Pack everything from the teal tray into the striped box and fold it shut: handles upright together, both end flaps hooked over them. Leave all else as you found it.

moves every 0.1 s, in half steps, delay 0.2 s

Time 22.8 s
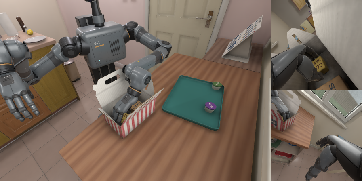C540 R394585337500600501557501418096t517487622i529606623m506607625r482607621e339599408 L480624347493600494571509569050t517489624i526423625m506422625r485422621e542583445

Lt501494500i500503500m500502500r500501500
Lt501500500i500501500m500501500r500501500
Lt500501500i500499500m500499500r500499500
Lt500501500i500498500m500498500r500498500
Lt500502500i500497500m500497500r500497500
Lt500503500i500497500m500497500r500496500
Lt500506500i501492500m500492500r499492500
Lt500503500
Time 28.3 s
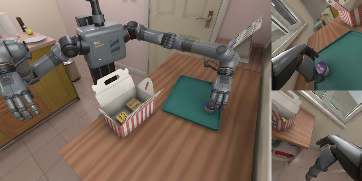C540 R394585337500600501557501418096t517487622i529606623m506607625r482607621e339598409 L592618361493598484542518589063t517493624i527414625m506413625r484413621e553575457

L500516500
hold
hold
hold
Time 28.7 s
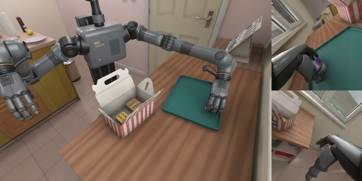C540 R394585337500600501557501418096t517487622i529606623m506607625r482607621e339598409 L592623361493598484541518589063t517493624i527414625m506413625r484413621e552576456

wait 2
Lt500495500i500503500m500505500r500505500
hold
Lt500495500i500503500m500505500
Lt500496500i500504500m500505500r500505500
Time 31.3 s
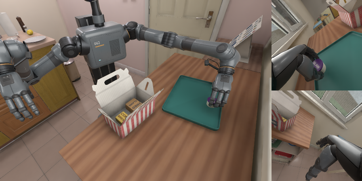C540 R394585337500600501557501418096t517487622i529606623m506607625r482607621e339598408 L592610361493598484542518589043t517485623i526425625m506425625r485431621e554570458

L421432491500508500500
L409442489500508502500e513490528
L405448490500508502500
L405448488500508502500
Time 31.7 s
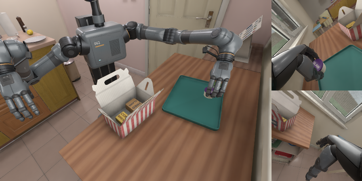C540 R394585337500600501557501418096t517487622i529606623m506607625r482607621e339598408 L578594359493598484546517587043t517485623i526425625m506425625r485431621e558568464

L405450488500510500500
L407448488500510500500
L405448488500510502500
L405450488500508502500e492478487
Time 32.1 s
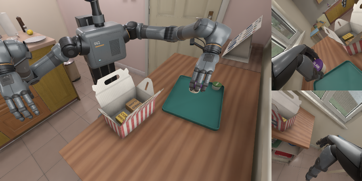C540 R394585337500600501557501418096t517487622i529606623m506607625r482607621e339598408 L557582357492599485552517584043t517485623i526425625m506425625r485431621e558565465

L405450488500508500500
L403456488500510500500
L399468489500510500500
L396484487500510502500
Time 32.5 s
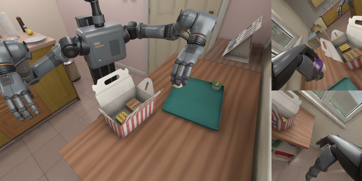C540 R394585337500600500557501418096t517487622i529606623m506607625r482607621e339599408 L537572354490599486557517581043t517485623i526425625m506425625r485431621e555561460

L394504488498510502500
L398524487498510500500e486506476
L405544488500510500500
L411556489500508500500
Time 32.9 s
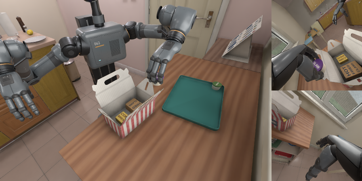C540 R393585337500600501557501418096t517487622i529606623m506607625r482607621e339599408 L514570351489598486563518576043t517485623i526425625m506425625r485431621e552561455

L413566491500508500500
L417568490500508500500
L419568492500508502500
L430558492498506502500
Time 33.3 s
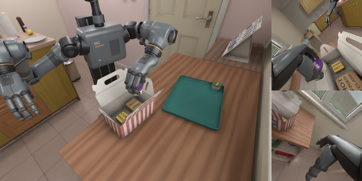C540 R393585337500600501557501418096t517487622i529606623m506607625r482607621e339598408 L495582349489599487567517572043t517485623i526425625m506425625r485431621e548566449

L448544495498504500500e485516484
L469528497e493504493
L486510500500502500500
hold
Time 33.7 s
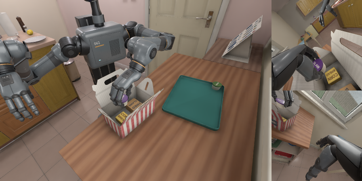C540 R393585337500600501557501418096t517487622i529606623m506607625r482607621e339598408 L481594347488598488570517569043t517485623i526425625m506425625r485431621e545570446

hold
hold
hold
L500522498
L500546498
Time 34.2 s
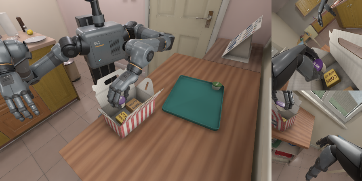C540 R394585337500600501557501418096t517487622i529606623m506607625r482607621e339598408 L480594347487598488571517569043t517485623i526425625m506425625r485431621e545570446

L500562498
L500566498
L500564500
L500556502
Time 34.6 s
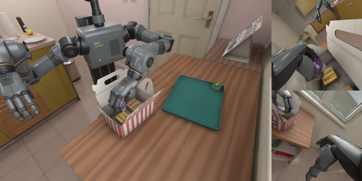C540 R394585337500600501557501418096t517487622i529606623m506607625r482607621e339598408 L480604347487598488571517569043t517485623i526425625m506425625r485431621e544576446

L500540502
L500528500
L500514500
hold
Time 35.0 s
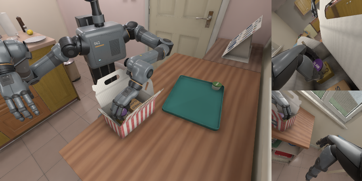C540 R394585337500600501557501418096t517487622i529606623m506607625r482607621e339598408 L480615347487598488571517569043t517485623i526425625m506425625r485431621e544581447

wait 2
Lt500497500i500501500m500501500
Lt500501500i500501500m500501500
Li500499500m500499500r500499500
Lt500502500i500498500m500498500r500498500
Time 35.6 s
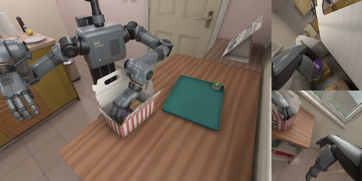C540 R393585337500600501557501418096t517487622i529606623m506607625r482607621e339598408 L480616347488598488571517569044t517485623i526425625m506425625r485431621e544581447

Lt500502500i500497500m500497500r500497500
Lt500503500i500496500m500497500r500496500
Lt500505500i501492500m500493500r499489500
Lt500504500r499489500
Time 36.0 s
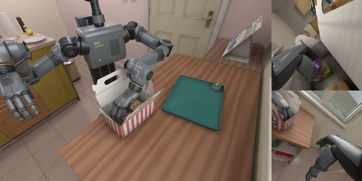C540 R393585337500600501557501418096t517487622i529606623m506607625r482607621e339598408 L480616347487598488571517569049t517487623i526422625m506422625r485429621e544581447

Lm500495500r499489500
Lt500501500i500499500
hold
hold
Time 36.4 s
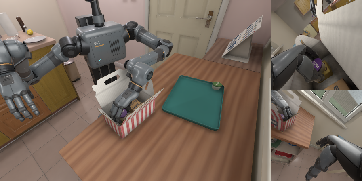C540 R393585337500600501557501418096t517487622i529606623m506607625r482607621e339598408 L480616347487598488571517569059t517491623i527416625m506416625r484416621e544581447

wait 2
L500474500
L502444502
L509418505e510454500
L522406510500498500500e515450506
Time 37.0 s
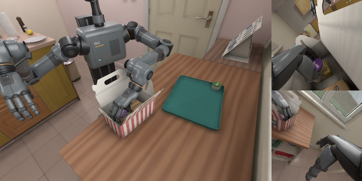C540 R394585337500600501557501418096t517487622i529606623m506607625r482607621e339598408 L480613347487598488571518569059t517491623i527416625m506416625r484415621e544579447

L548414520500496500500
L574432530500494500500
L587440536500494500500
L591442535502494500500
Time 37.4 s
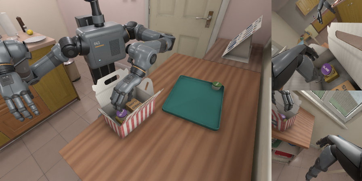C540 R393586337500600501557501418096t517487622i529606623m506607625r482607621e339599408 L487595350488598487569518570059t517491623i527416625m506416625r484415621e550571452

L589440533502494500500
L587440534500494500500
L587444536500494500500e524474543
L592448537502492500500e522472543
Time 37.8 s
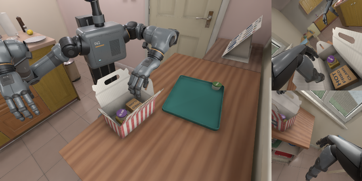C540 R394585337500600501557501418096t517487622i529606623m506607625r482607621e339599408 L507582357489598487566518573059t517491623i527416625m506416625r484415621e556567462

Re500500500 L596460538500492500500
L598476540500492500500e518492546
L600496540502494502500e516498546
L602508537500494500500e514500548
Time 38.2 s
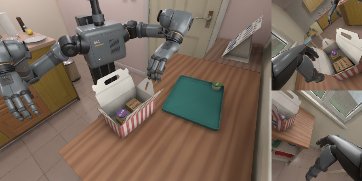C540 R393586337500600501557501418096t517487622i529606623m506607625r482607621e339599409 L527573366489598486562518577059t517491623i527416625m506416625r484415621e561563472

L600530540502492500500
L598538538502492500500
L596540538500492500500
L596542538500492500500
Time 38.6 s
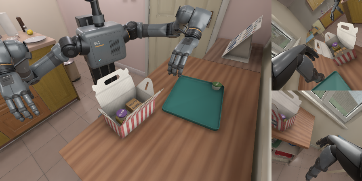C540 R394585337500600501557501418096t517487622i529606623m506607625r482607621e339598408 L549575374490598486557517580059t517491623i527416625m506416625r484415621e563565482

L596542538500494500500
L596542536500494500500e503506528
L594542537500492500500
L596540538502492498500
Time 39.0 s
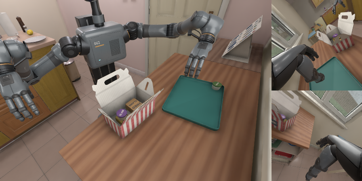C540 R394585337500600501557501418096t517487622i529606623m506607625r482607621e339598408 L570585382490598485553518583059t517491623i527416625m506416625r484415621e564568489

L596542538502494498500
L596542538500494500500
L594542537500492500500
L594540537500492500500
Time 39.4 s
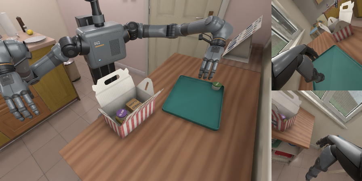C540 R393585337500600500557501418096t517487622i529606623m506607625r482607621e339598408 L590594390491598485549518586059t517491623i527416625m506416625r484415621e564570490

L596540536502492498500
L591538535502494498500
L574530528500494498500
L552520519
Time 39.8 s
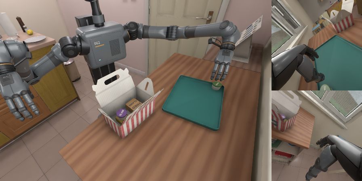C540 R394585337500600500557501418096t517487622i529606623m506607625r482607621e339598408 L611603398492598484544518588059t517491623i527416625m506416625r484415621e563570482

L526510510502498498500
L507502503
hold
hold
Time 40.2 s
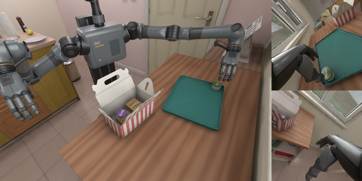C540 R394585337500600501557501418096t517487622i529606623m506607625r482607621e339598408 L620607402492598484542518589059t517491623i527416625m506416625r484415621e561567474

L500516502508492497500t500502500i500497500m500497500r500498500
L500532502517486495500t500503500i500496500m500496500r500497500
L498540502521482492500m500497500e509514539
L498538502519482493500e507512531
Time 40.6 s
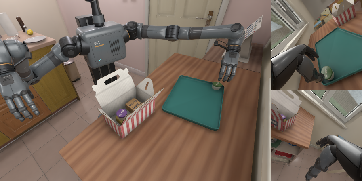C540 R393585337500600501557501418096t517487622i529606623m506607625r482607621e339598408 L620609402495599488539513591061t517492623i527415625m506415625r484415621e562570478

L496538503511488496500e504514522
L498534500506496497500
L500530502
L500526500
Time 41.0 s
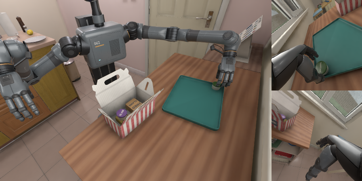C540 R393585337500600501557501418096t517487622i529606623m506607625r482607621e339598408 L620617403500600499530501596065t517494623i527412625m506413625r484413621e563572482

L500514500
hold
L500500500
hold
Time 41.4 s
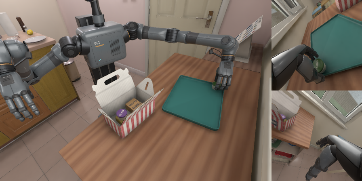C540 R394585337500600501557501418096t517487622i529606623m506607625r482607621e339598408 L620622403500600500530500595065t517494623i527412625m506413625r484413621e563574482

Lt500496500i500502500m500503500r500502500
Lt500494500i500504500m500505500r500504500
Lm500505500r500504500
Lt500495500i500504500m500505500r500505500
Lt500496500i500504500m500505500r500505500
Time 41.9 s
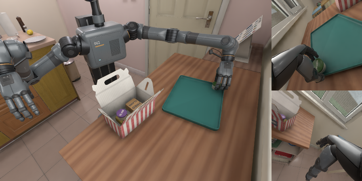C540 R394585337500600501557501418096t517487622i529606623m506607625r482607621e339598408 L620622403500600500530500595057t517489623i527415625m506417625r484416621e563574482

Lt500496500i500504500m500505500r500505500
Lt500496500i500505500m500505500r500505500
Lt500496500i500505500m500505500r500505500
Lt500501500i500505500m500501500r500505500
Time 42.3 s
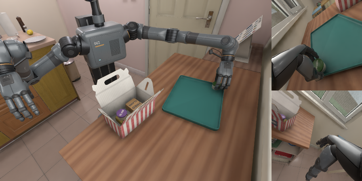C540 R394585337500600501557501418096t517487622i529606623m506607625r482607621e339598408 L620622403500600500530500595048t517485623i527420625m506422625r485421621e563574482

Li499505500r500506500
Lt500498500i500501500m500501500
Lt501493499i500501499m500502499
hold
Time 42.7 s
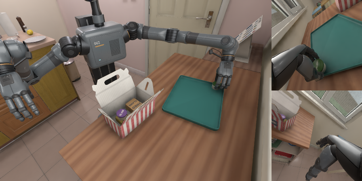C540 R393585337500600501557501418096t517487622i529606623m506607625r482607621e339598408 L620622403500600500530500595047t517487624i526424625m506423625r485428621e563574482

Li500502499m500503499r500501500
Lt500495500i500503500
hold
hold
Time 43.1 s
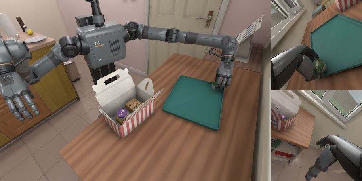C540 R394585337500600501557501418096t517487622i529606623m506607625r482607621e339598408 L620622403500600500530500595045t517484623i526423624m506423624r485429621e563574482

L500478500
L498454500
L483438497
L466434490500502500500
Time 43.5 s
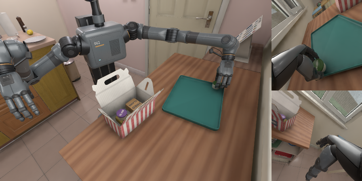C540 R394585337500600501557501418096t517487622i529606623m506607625r482607621e339598408 L620617403500600500530500595045t517485624i526423625m506423624r485429621e563572482

L440440480500508500500
L418448473500510500500
L408454471500510502500e503488532
L406454472500510502500e503480520
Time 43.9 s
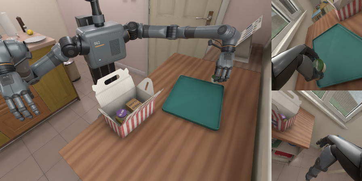C540 R394585337500600501557501418096t517487622i529606623m506607625r482607621e339598408 L608604399501600500534500594045t517485624i526423625m506423624r485429621e564570489

L405454470500512502500
L407454469500512502500
L407458469500512500500
L405462468498510500500
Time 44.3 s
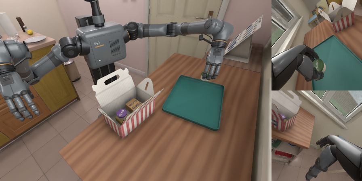C540 R393585337500600501557501418096t517487622i529606623m506607625r482607621e339599408 L588594393500600500542499591045t517485624i526423625m506423624r485429621e565566491

L401466468498510502500
L401470468500512502500
L401476466500512500500e497494472
L401480466500512500500e497490468
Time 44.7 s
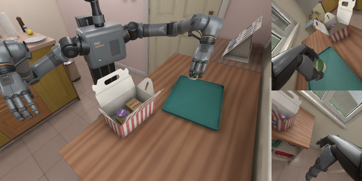C540 R394585337500600500557501418096t517487622i529606623m506607625r482607621e339599408 L567587386500600500549500587045t517485624i526423625m506423624r485429621e564565488

L399480467500512502500e494490466
L399480469500512502500
L399480469500512500500
L401482466500512500500
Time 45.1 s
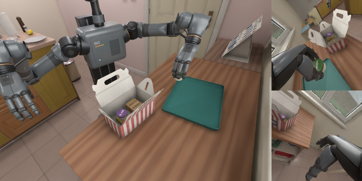C540 R393585337500600501557501418096t517487622i529606623m506607625r482607621e339598408 L548583380500600500555500583045t517485624i526423625m506423624r485429621e564564483

L401482466498512500500
L399482467498512500500
L399480469500512500500
L399484469500512500500e471484440
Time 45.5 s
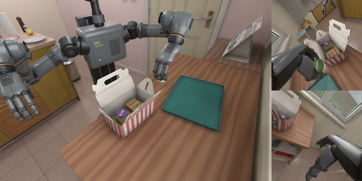C540 R394585337500600501557501418096t517487622i529606623m506607625r482607621e339598409 L523579372500600500564500577045t517485624i526423625m506423624r485429621e560563469

Re500500500 L399496467500510502500e470488444
L405512468498510502500e471498448
L431544477498508500500
L459574489
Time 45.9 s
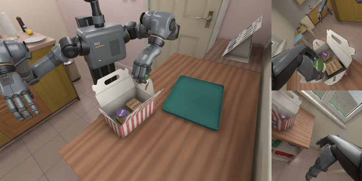C540 R393585337500600500557501418096t517487622i529606623m506607625r482607621e339598408 L502578364500600500570500572045t517485624i526423625m506423624r485429621e553560457

L483572497500502500500
L498554500
L502530502
hold
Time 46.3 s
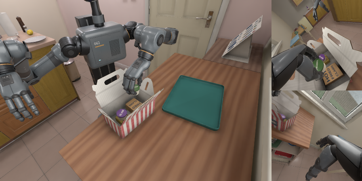C540 R394585337500600501557501418096t517487622i529606623m506607625r482607621e339599408 L496592363500600501571499570045t517485624i526423625m506423624r485429621e552567455

hold
hold
L500520498
L499542496498502500500
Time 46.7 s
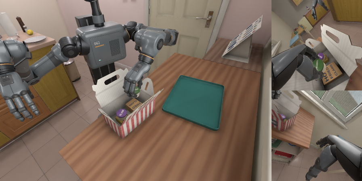C540 R393585337500600501557501418096t517487622i529606623m506607625r482607621e339599408 L496593363500600500571500570045t517485624i526423625m506423624r485429621e553568456

L500558498
L500560498
L500558500
L498550502
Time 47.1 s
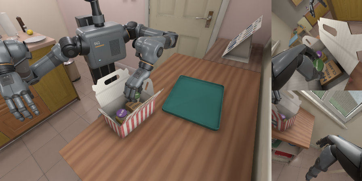C540 R394585337500600501557501418096t517487622i529606623m506607625r482607621e339599408 L496604362500600499572500569045t517485624i526423625m506423624r485429621e553573456

L500536502500500500500
L500526502
L500512500
L500504500
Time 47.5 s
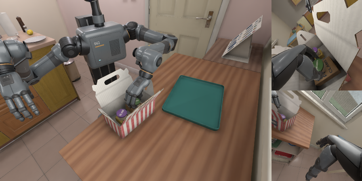C540 R394585337500600501557501418096t517487622i529606623m506607625r482607621e339599408 L496612362500600500572500569045t517485624i526423625m506423624r485429621e553577457

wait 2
Lt500497500i500501500m500501500
Lt499500500i500500501m500500501
Lt500501500i500499500m500499500r500499500
Lt500502500i500498500m500498500r500498500
Lt500503500i500497499m500497499r500497500
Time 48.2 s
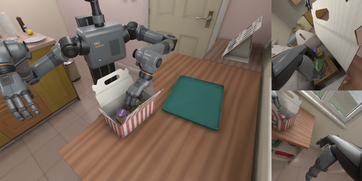C540 R393585337500600501557501418096t517487622i529606623m506607625r482607621e339599408 L496613362500600500572500569046t516485624i526423625m506423625r485429621e553577457

Lt500503500i500497500m500497500r500496500
Lt500505500i501495500m500495500r499489500
Lr499489500
Lt500502500
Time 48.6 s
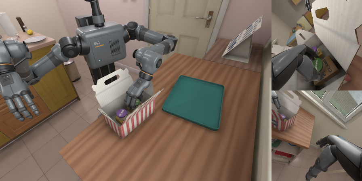C540 R393585337500600501557501418096t517487622i529606623m506607625r482607621e339599408 L496613362500600500572500569051t516488624i527420625m506420624r485426621e553577457

Lm500498500
Li500499500m500499500
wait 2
R506500511500492498500t500502501i500498501m500497500r500497500 L500474500e502480498
R514498522499484496500t500508502i499492501m500492500r501492500 L502444500500498500500
